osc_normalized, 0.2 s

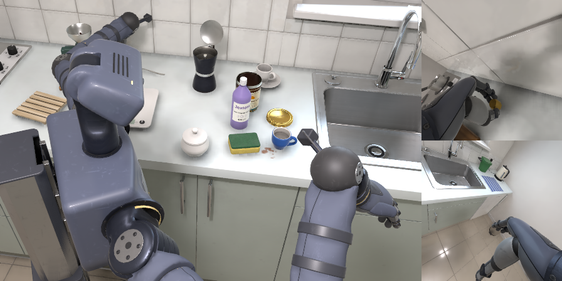R 449 -327 309, 0 0 -100, 100 0 0, 96, tips 15 -12 123, 21 106 124, 4 106 125, -13 107 122, -28 104 102. L 242 853 37, -4 10 -99, 39 -92 -10, 18, tips 15 -30 124, 24 -63 126, 7 -62 126, -10 -40 57, -21 -40 52. Base. Camera 4 -655 948, 30 67 -68, 93 -37 3

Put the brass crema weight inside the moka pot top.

[0.000, 0.000, 0.000, 0.000, 0.000, 0.000, -1.00, 0.000, 0.000, 0.000, 0.000, 0.000, 0.000, 0.000, 0.000, 0.000, 0.000, 0.000, 0.000, 0.000, 0.000, 0.000, 0.085, -0.087, 0.218, 0.000, -0.001, -0.022, 0.95, 0.000, 0.000, 0.000, 0.000, 0.000, 0.000, 0.000, 0.000, 0.000, 0.000, 0.000, 0.000, 0.000, 0.000, 0.000, 0.000, 0.000, 0.000]
